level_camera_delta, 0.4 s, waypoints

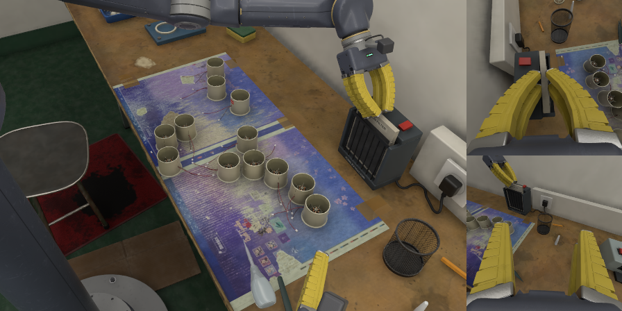R 184 539 229, 65 27 71, 74 -1 -68, 110. L 323 592 658, 31 70 -65, -90 1 -43, 7. Camera 772, 0 74 67, 100 0 0

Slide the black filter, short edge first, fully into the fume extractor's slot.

R500500500500500500501 L495475500500500501551
